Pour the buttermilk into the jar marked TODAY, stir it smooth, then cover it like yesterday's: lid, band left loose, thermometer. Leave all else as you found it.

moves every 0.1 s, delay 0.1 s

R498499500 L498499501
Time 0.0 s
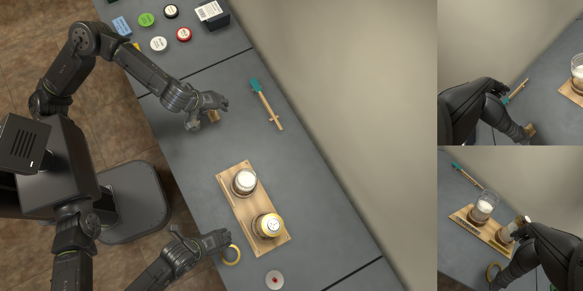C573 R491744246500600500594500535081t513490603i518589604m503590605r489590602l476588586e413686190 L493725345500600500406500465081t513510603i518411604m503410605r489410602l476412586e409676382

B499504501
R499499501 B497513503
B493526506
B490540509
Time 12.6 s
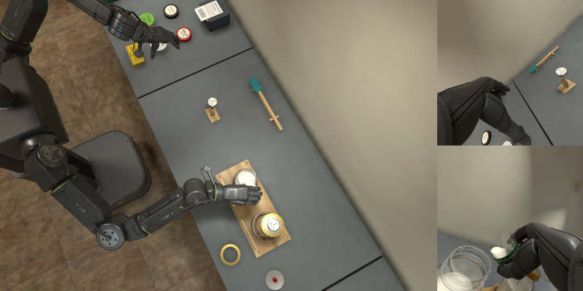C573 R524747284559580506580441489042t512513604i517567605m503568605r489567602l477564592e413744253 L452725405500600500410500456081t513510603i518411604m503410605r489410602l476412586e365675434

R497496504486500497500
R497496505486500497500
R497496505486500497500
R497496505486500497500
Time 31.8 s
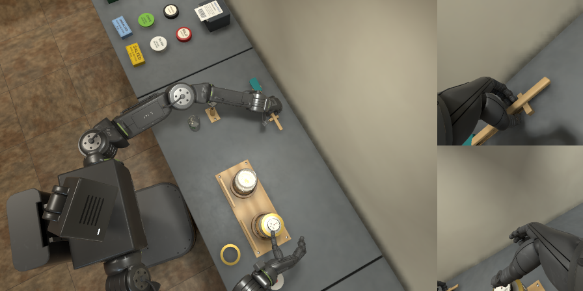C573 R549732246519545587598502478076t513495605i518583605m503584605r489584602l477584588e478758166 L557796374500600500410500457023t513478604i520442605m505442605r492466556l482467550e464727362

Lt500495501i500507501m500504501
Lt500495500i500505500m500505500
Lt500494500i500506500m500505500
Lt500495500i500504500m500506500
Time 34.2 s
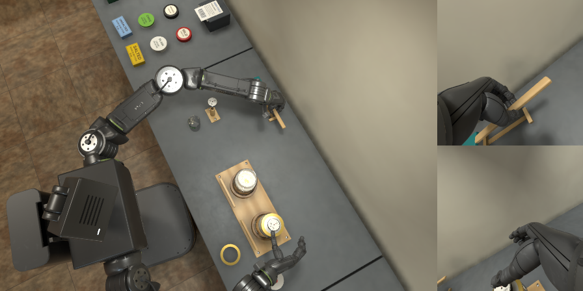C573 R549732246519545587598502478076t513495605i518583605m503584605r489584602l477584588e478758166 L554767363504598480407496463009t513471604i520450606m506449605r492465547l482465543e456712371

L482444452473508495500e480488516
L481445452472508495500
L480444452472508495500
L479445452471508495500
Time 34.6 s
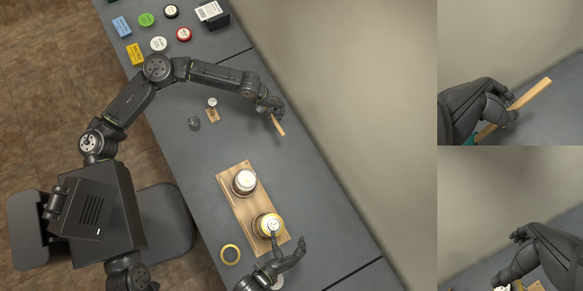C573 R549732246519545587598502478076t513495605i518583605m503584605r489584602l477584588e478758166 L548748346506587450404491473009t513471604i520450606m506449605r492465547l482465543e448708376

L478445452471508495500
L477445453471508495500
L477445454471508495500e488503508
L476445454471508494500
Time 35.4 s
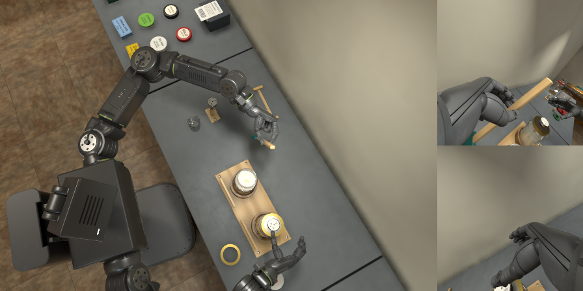C573 R549732246519545587598502478076t513495605i518583605m503584605r489584602l477584588e478758166 L531707310500533405400494498009t513471604i520450605m506449605r492464547l482465543e441711382

L474471458471507495500
L476484464475506495500
L482497474481505496500
L488503483487503498500
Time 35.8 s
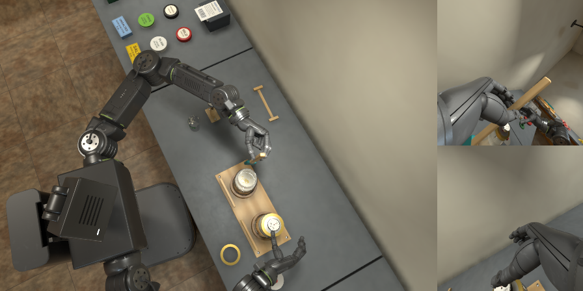C573 R549732246519545587598502478076t513495605i518583605m503584605r489584602l477584588e478758166 L524701299494508400400499505009t513471604i519450605m505450604r492464547l482465543e442719383

L493505492493502499500
hold
hold
hold
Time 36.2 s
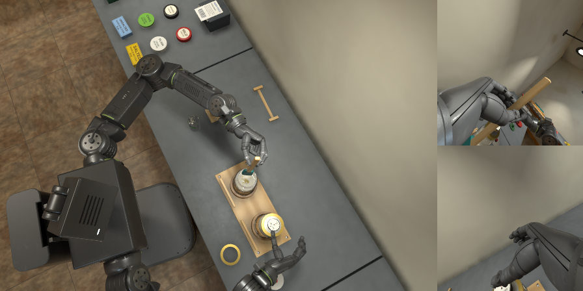C573 R549732246519545587598502478076t513495605i518583605m503584605r489584602l477584588e478758166 L522702297493502400400500507009t513471604i519450605m505450604r492464547l482465543e442723383

hold
hold
hold
L499500500
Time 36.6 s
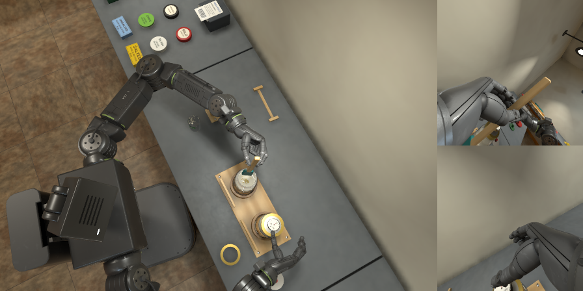C573 R549732246519545587598502478076t513495605i518583605m503584605r489584602l477584588e478758166 L522702297493502400400500507009t513471604i519450605m505450604r492464547l482465543e442723383

hold
hold
hold
L499507500498500500500
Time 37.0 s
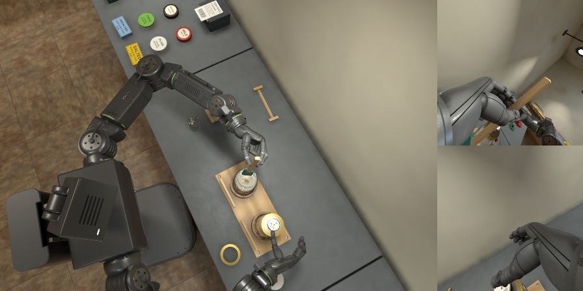C573 R549732246519545587598502478076t513495605i518583605m503584605r489584602l477584588e478758166 L522702297493502400400500507009t513471604i519450605m505450604r492464547l482465543e442723383

L499517500497500499500
L500537500496500499500
L500555501497500499500t502479491m499508497
L500569501
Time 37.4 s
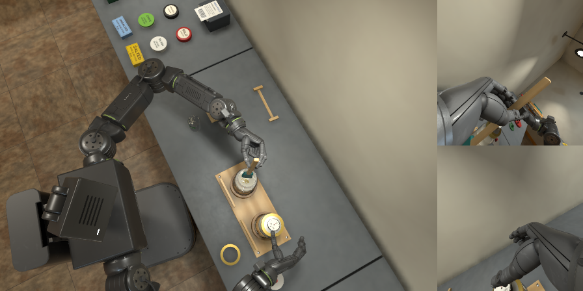C573 R549732246519545587598502478076t513495605i518583605m503584605r489584602l477584588e478758166 L522713297493498400400501507009t513471604i519450605m505450605r492464547l482465543e442733382

L499574500
L498565499
L497551500
L492534504501500499500
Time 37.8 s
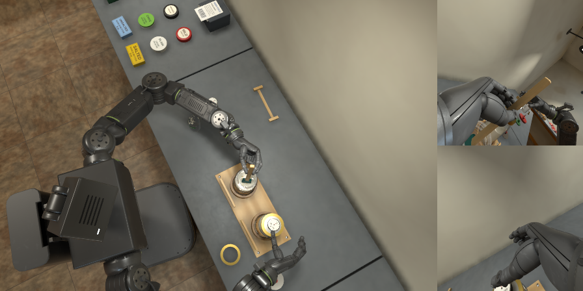C573 R549732246519545587598502478076t513495605i518583605m503584605r489584602l477584588e478758166 L522737297493498400400501507009t512471604i519450605m504449605r492464547l482465543e438750379

L487521505502500499500
L487511493496500500500
L494505481491500501500
L513502481
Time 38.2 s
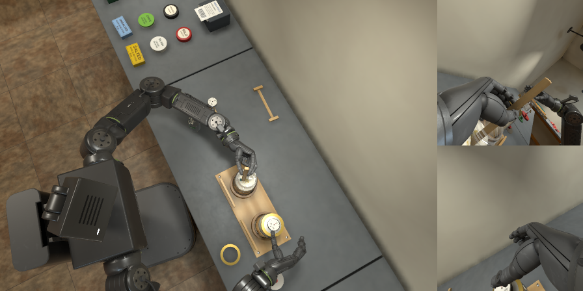C573 R549732246519545587598501478076t513495605i518583605m503584605r489584602l477584588e478758166 L519741294493493401400502507009t512471604i519450605m504449605r492464547l482465543e435756378

L530499495499500501500
L526498516509500500500
L507496530515500499500
L480497526
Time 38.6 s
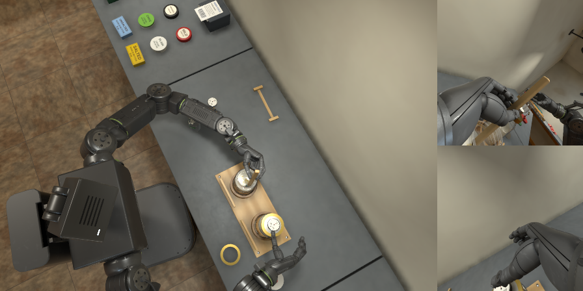C573 R549732246519545587598502478076t513495605i518583605m503584605r489584602l477584588e478758166 L527742298493499400400501507009t513471604i519450605m504450605r492464547l482465543e440754376

L463497509503500498500
L470500485491500500500
L490502470485500501500t502481492
L518502475
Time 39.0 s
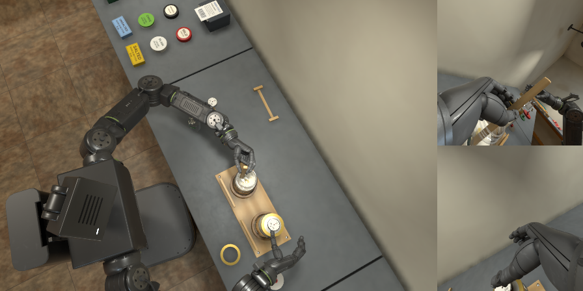C573 R548732246519545587598501478076t513495605i518583605m503584605r489584602l477584588e478758166 L518741295493493400400502507009t512471604i519450605m504450605r492464547l482465543e434756379

L534501491497500501500
L527498515508500500500
L507497530515500499500t503479492i499514495
L480496526e481476524
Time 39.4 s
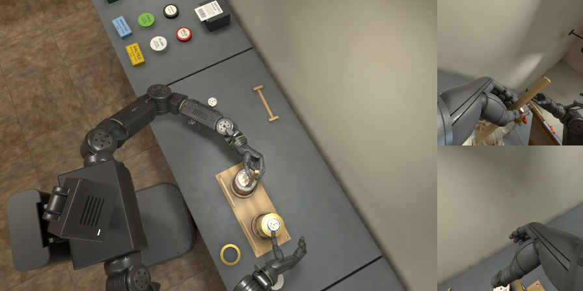C573 R549732246519545587598502478076t513495605i518583605m503584605r489584602l477584588e478758166 L526741299493502400400501507009t512471604i520450605m504450605r492464547l482465543e440755376

L464498510503499499500e472490521
L470501485492500500500i497512495
L490502470485500501500t503481492i497510495m500507496
L518501474t503482493i497509496m500506497
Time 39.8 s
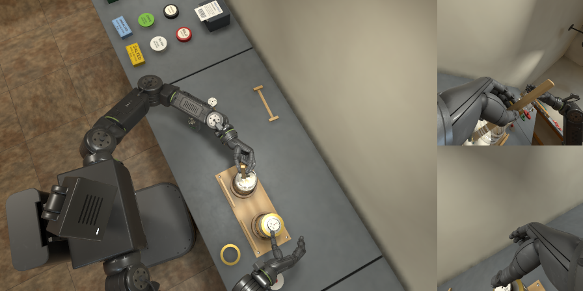C573 R548732246519545587598501478076t513495605i518583605m503584605r489584602l477584588e478758166 L519741295493493400400501507009t512472604i521451605m505450605r492464547l482465543e434756379

L534500491497500501500t503483494
L527498516509500500500t503480492i497511496m500508497
L507497531515500499500t502478491i497513495
L479497526e480477524
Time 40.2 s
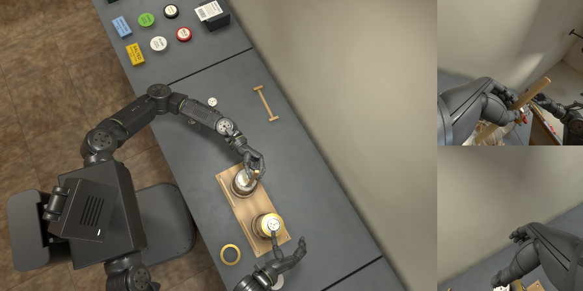C573 R549732246519545587598502478076t513495605i518583605m503584605r489584602l477584588e478758166 L527741298493500400400501507009t513471604i519450605m505450605r492464547l482465543e440755376

L463498509503500498500m500508496e472492520
L470501484491500500500m500509496
L491502470485500501500
L518502475t504478491
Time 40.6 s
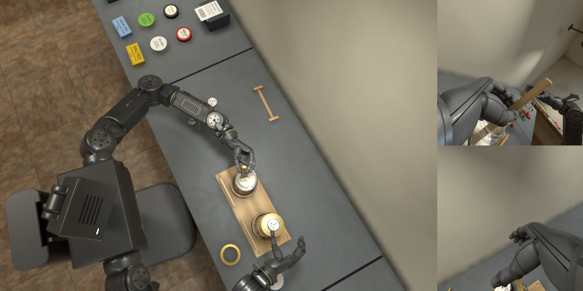C573 R548732246519545587598501478076t513495605i518583605m503584605r489584602l477584588e478758166 L518741297493496400400502507009t512471604i519451605m506450605r492464547l482465543e434756379

L534500491497500501500
L527498515509500500500
L507496530515500499500
L479497526512500498500
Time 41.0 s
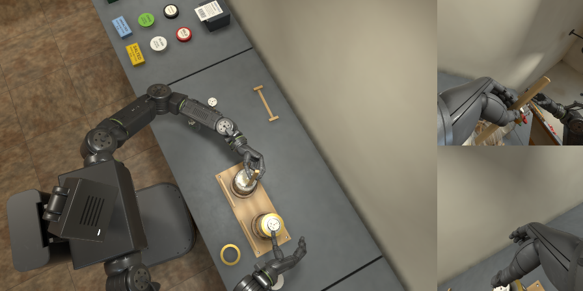C573 R549732246519545587598502478076t513495605i518583605m503584605r489584602l477584588e478758166 L527741298493500400400501507009t513472604i519450605m506450605r492464547l482465543e440755376

L463498510503500499500e472492520
L470501485491500500500e483513503
L491502470485500501500
L517502475
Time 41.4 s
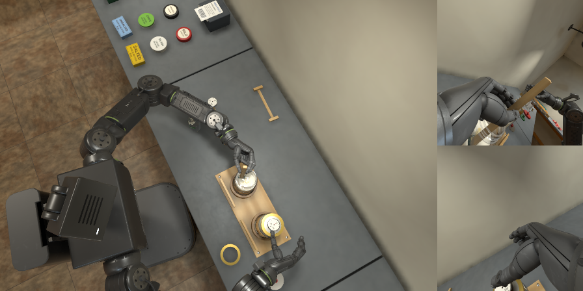C573 R548732246519545587598501478076t513495605i518583605m503584605r489584602l477584588e478758166 L519741295493493400400502507009t513472604i519450605m506450605r492464547l482465543e434756379

L533500491497500501500
L526498511506500500500
L510497521510500500500t502479491i499513495m499508496
L497497519509500499500
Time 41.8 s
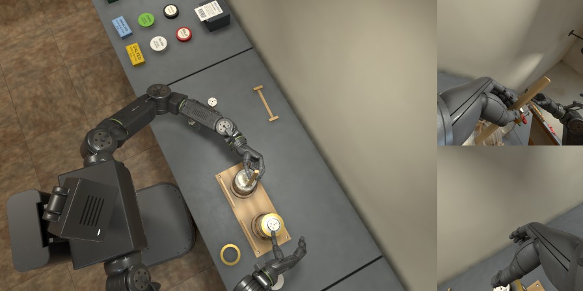C573 R549732246519545587598502478076t513495605i518583605m503584605r489584602l477584588e478758166 L527741296493497400400501507009t513472604i519450605m506450605r492464547l482465543e441756375

hold
hold
hold
hold
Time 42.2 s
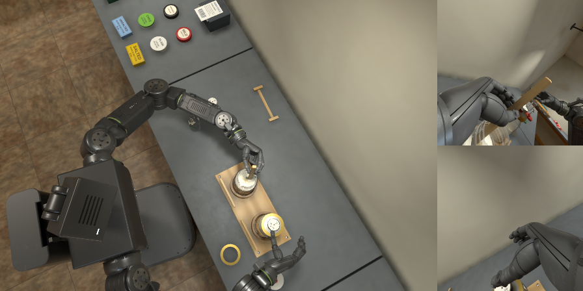C573 R549732246519545587598502478076t513495605i518583605m503584605r489584602l477584588e478758166 L526741299493502400400501507009t513471604i520450605m505450605r492464547l482465543e440753377

hold
hold
hold
hold
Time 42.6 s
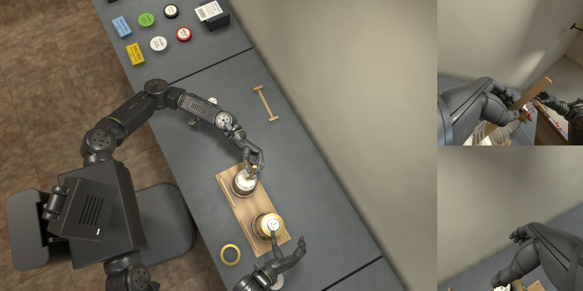C573 R549732246519545587598502478076t513495605i518583605m503584605r489584602l477584588e478758166 L526741299493502400400501507009t513471604i520451605m505450605r492464547l482465543e440753377

hold
L483499502
L469500501499500499500
L471501488493500500500
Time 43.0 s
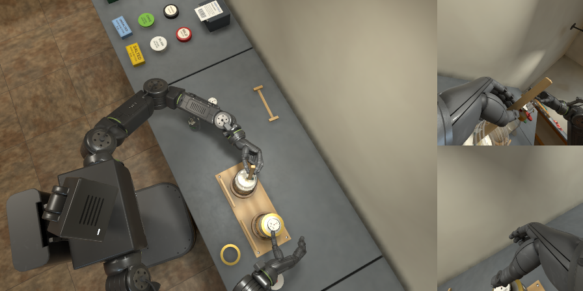C573 R549732246519545587598502478076t513495605i518583605m503584605r489584602l477584588e478758166 L522741300493501400400501507009t512471604i520451605m505450605r492464547l482465543e436754379

L489501475488500501500e501522488
L516501477e521517479
L533500492498500501500e529502481
L527498516509500500500e517483498
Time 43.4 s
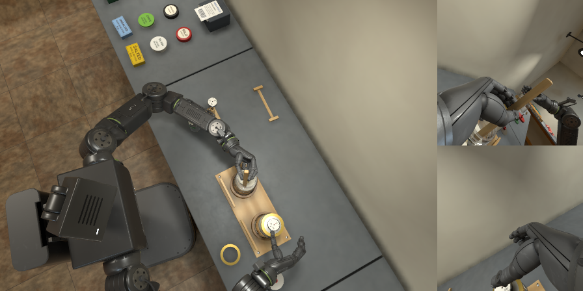C573 R549732246519545587598502478076t513495605i518583605m503584605r489584602l477584588e479758166 L523741293493492401400501507009t512471604i520450605m505450605r492464547l482465543e439758375

L507496531515500499500e499472515
L479497526511500498500e480478523
L463498509502500498500e472494519
L470501485491500500500e484515502
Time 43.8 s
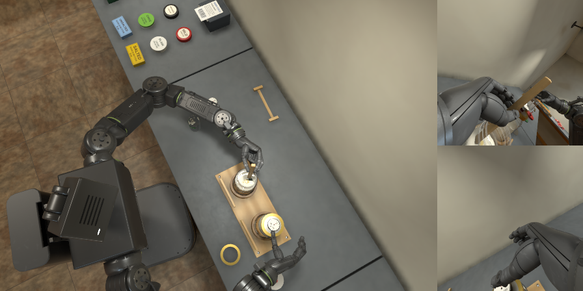C573 R548732246519545587598501478076t513495605i518583605m503584605r489584602l477584588e478758166 L519741301493502400400502507009t512471604i520450605m505450605r492464547l482465543e436751380

L491502470485500501500
L518502475
L534500491497500501500
L527498515509500500500
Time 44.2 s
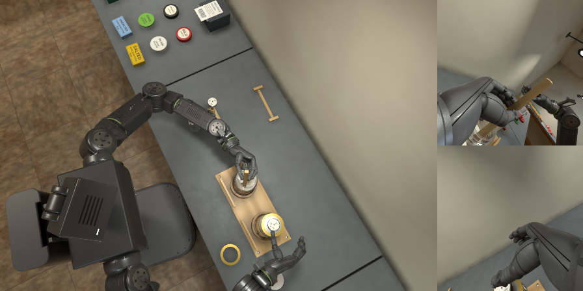C573 R549732246519545587598502478076t513495605i518583605m503584605r489584602l477584588e479758166 L523741293493491401400501507009t513471604i520450605m505450605r492464547l482465543e439759375

L507496530515500499500
L479496526
L463498510503500499500
L470501485492500500500
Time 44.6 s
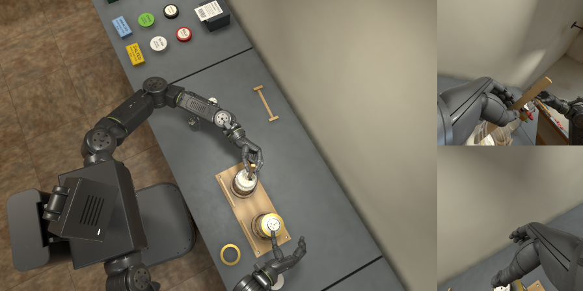C573 R549732246519545587598502478076t513495605i518583605m503584605r489584602l477584588e478758166 L521741301493504400400501507009t512471604i520450605m505450605r492464547l482465543e435752380

L491502470485500501500e503527484
L518501474e522521476
L534500490497500501500
L527498515509500500500
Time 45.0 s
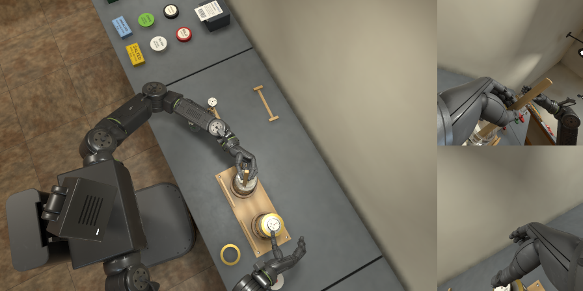C573 R549732246519545587598502478076t513495605i518583605m503584605r489584602l477584588e479758166 L523741293493491401400501507009t513471604i520450605m505450605r492464547l482465543e439758375

L507497531515500499500
L479497527512500498500
L463498510503500498500
L470501484491500500500
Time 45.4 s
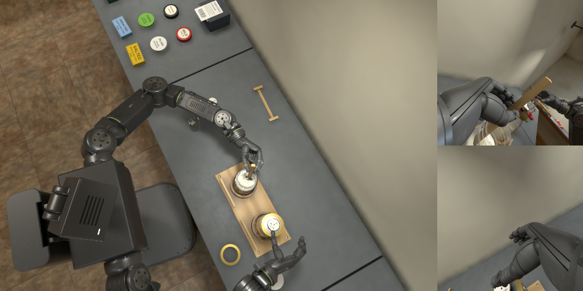C573 R548732246519545587598501478076t513495605i518583605m503584605r489584602l477584588e478758166 L519741301493503400400502507009t512471604i520450605m505450605r492464547l482465543e435752380

L491502469485500501500
L518502474
L534500491497500501500e529504480
L527498516508500500500
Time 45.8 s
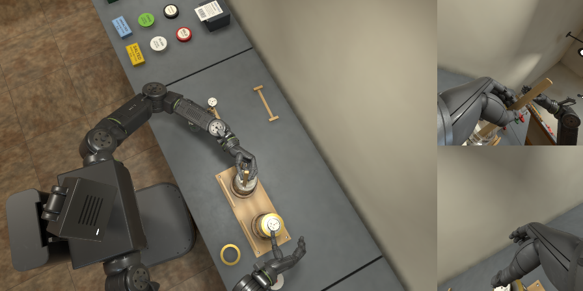C573 R549732246519545587598502478076t513495605i518583605m503584605r489584602l477584588e479758166 L524741293493491401400501507009t513471604i520450605m505450605r492464547l482465543e439759375

L506496531515500499500
L479497526
L463497509503500499500
L471501484491500500500
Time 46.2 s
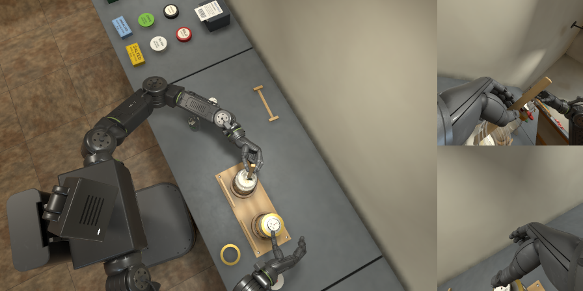C573 R549732246519545587598502478076t513495605i518583605m503584605r489584602l477584588e478758166 L521741301493504400400501507009t512471604i520450605m505450605r492464547l482465543e435751380

L491502470485500501500t504479491i498514494
L518502475
L534500491497500501500e529504480
L527498515509500500500
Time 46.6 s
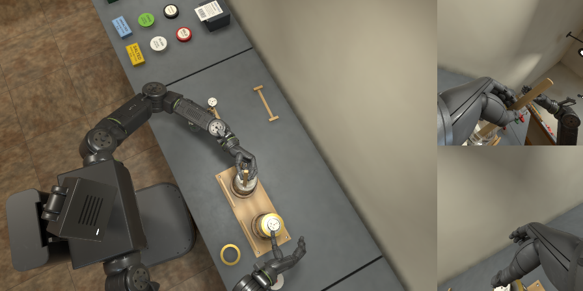C573 R549732246519545587598502478076t513495605i518583605m503584605r489584602l477584588e479758166 L525741294493492401400501507009t514472604i521451605m505450604r492464547l482465543e439759375

L507496530515500499500
L479497526512500498500
L463498510503500498500
L470501485491500500500
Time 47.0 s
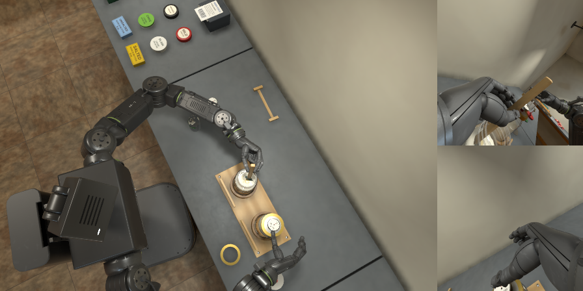C573 R549732246519545587598502478076t513495605i518583605m503584605r489584602l477584588e478758166 L521741301493504400400502507009t513472604i521451605m505450605r492464547l482465543e436751380

L490502470485500501500
L517502475
L533500491497500501500e528504481
L526498511506500500500
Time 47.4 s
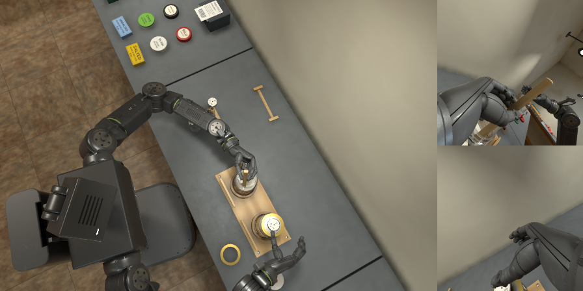C573 R549732246519545587598502478076t513495605i518583605m503584605r489584602l477584588e478758166 L523741293493492401400501507009t514472604i521451605m505450604r492464547l482465543e439759375

L510496521510500500500
L498497519509500499500
hold
hold
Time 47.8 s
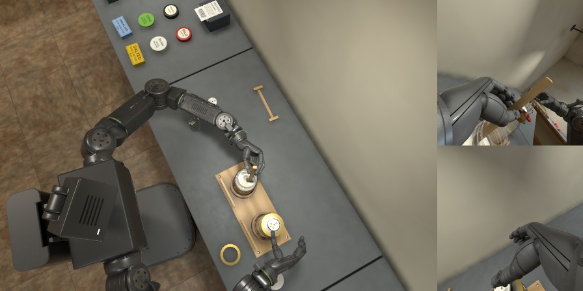C573 R548732246519545587598501478076t513495605i518583605m503584605r489584602l477584588e478758166 L526741299493501400400501507009t514472604i521451605m505450604r492464547l482465543e440753377

hold
hold
hold
hold
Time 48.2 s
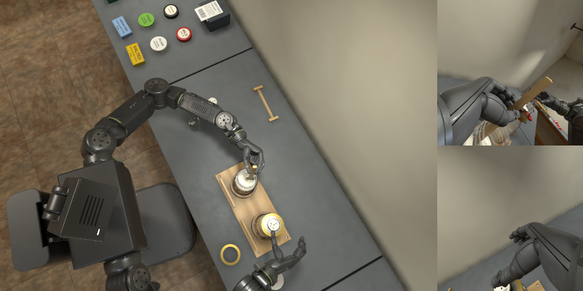C573 R549732246519545587598502478076t513495605i518583605m503584605r489584602l477584588e478758166 L526741299493502400400501507009t514472604i521451605m505450604r492464547l482465543e440753378

hold
hold
hold
L482499502
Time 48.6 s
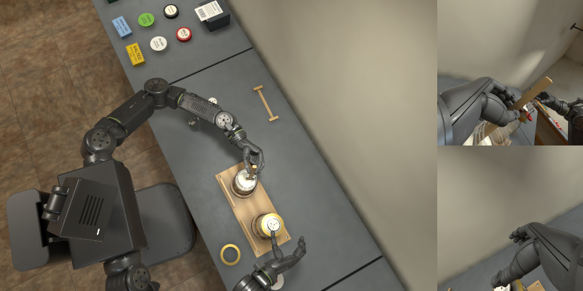C573 R549732246519545587598502478076t513495605i518583605m503584605r489584602l477584588e478758166 L526741299493501400400501507009t514472604i521451605m505450604r492464547l482465543e440753378

L469499501499500499500
L471501489493500500500
L488502476488500501500
L515502477
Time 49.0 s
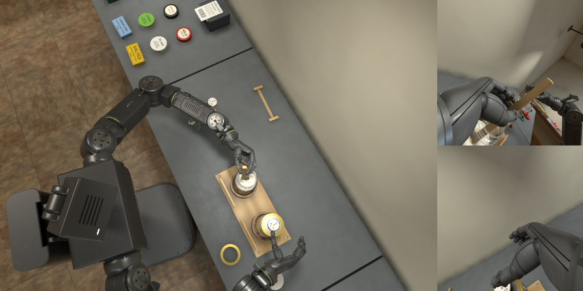C573 R548732246519545587598501478076t513495605i518583605m503584605r489584602l477584588e478758166 L518741296493495400400502507009t513472604i521451605m505450605r492464547l482465543e435756379

L533500492498500501500
L527498515509500500500e519482498
L507496531515500499500t503478491i496514494m499507497e500470516
L479497526511500498500e480476524
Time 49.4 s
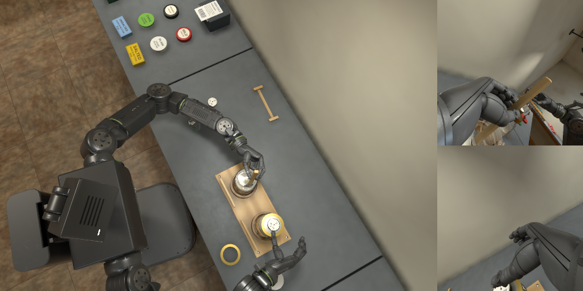C573 R549732246519545587598502478076t513495605i518583605m503584605r489584602l477584588e478758166 L526741299493502400400501507009t513472604i521451605m505450605r492464547l482465543e440754377

L463498510502500498500e472494519
L471501485491500500500e484516501
L491502470485500501500e502533482
L518501474e521529472
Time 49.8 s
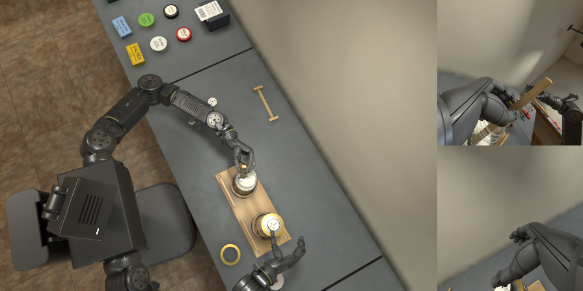C573 R548732246519545587598501478076t513495605i518583605m503584605r489584602l477584588e478758166 L518741295493493401400502507009t513472604i520451605m505450605r492464547l482465543e434755379

L534500491497500501500e529511476
L527498515509500500500e518487496
L507497530515500499500e500474514
L479497526
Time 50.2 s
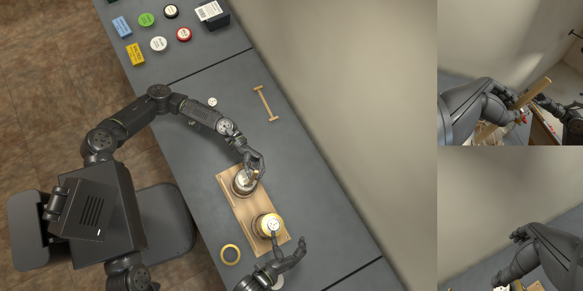C573 R549732246519545587598502478076t513495605i518583605m503584605r489584602l477584588e478758166 L527741297492499400400501508009t513472604i520451605m505450605r492464547l482465543e440755376

L463498510503499499500
L470501485492500500500
L491502470485500501500
L518502474
